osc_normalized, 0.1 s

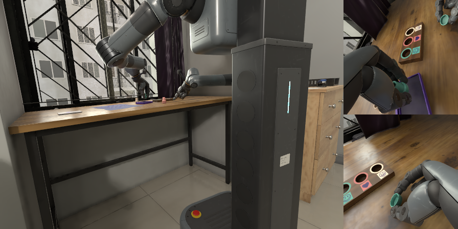R 588 -23 781, 37 58 -73, 73 -67 -16, 9, tips 17 30 123, 25 66 125, 6 45 63, -14 42 56. L 634 183 811, 3 -4 -100, -69 73 -5, 17, tips 17 -28 123, 25 -60 125, 6 -63 124, -14 -43 57. Base. Camera -447 493 854, 90 -41 -16, -43 -90 -5

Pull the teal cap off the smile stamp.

[0.002, -0.001, -0.014, 0.000, 0.000, 0.000, 1.00, 0.000, 0.000, 0.000, 0.000, 0.000, 0.000, 0.000, 0.000, 0.000, 0.000, 0.000, 0.000, -0.009, -0.004, -0.026, 0.006, 0.011, -0.002, 0.95, 0.000, 0.000, 0.000, 0.000, 0.000, 0.000, 0.000, 0.000, 0.000, 0.000, 0.000, 0.000, 0.000, 0.000, 0.000]
